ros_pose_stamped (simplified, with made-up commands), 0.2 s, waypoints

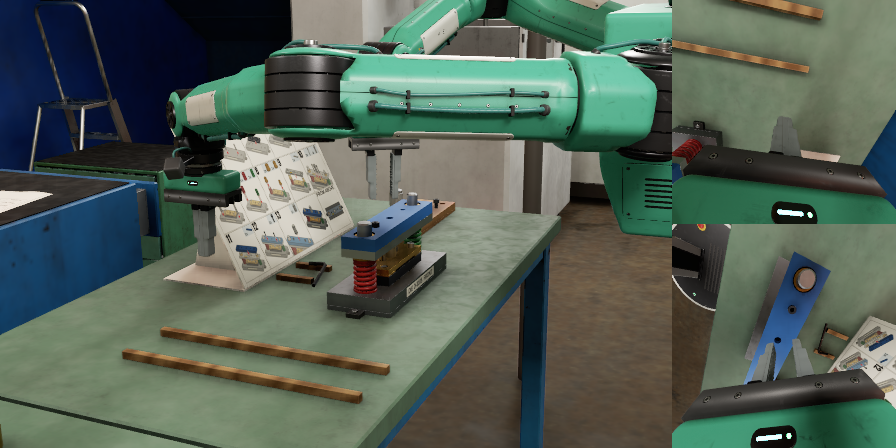R 519 11 172, 1 2 -100, 84 55 2, 25. L 715 250 122, 0 0 -100, 100 0 0, 0. Base. Camera -46 1349 513, 42 -87 -26, -90 -43 -3
right_pose: {position: {x: 0.5193, y: 0.0105, z: 0.1724}, orientation: {x: 0.475, y: 0.880, z: 0.010, w: 0.001}}
right_gripper: {position: 0.0255}
left_pose: {position: {x: 0.7146, y: 0.2501, z: 0.1215}, orientation: {x: -0.708, y: -0.706, z: -0.002, w: 0.001}}
left_gripper: {position: 0.0000}
base: {forward: 0.0000, left: 0.0000, turn_left: 0.000}

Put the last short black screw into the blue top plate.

right_pose: {position: {x: 0.5290, y: -0.0468, z: 0.1726}, orientation: {x: 0.311, y: 0.950, z: 0.005, w: 0.001}}
left_pose: {position: {x: 0.7148, y: 0.2495, z: 0.1216}, orientation: {x: -0.708, y: -0.706, z: -0.003, w: 0.002}}
left_gripper: {position: 0.0001}
base: {forward: -0.0001, left: 0.0000, turn_left: 0.000}
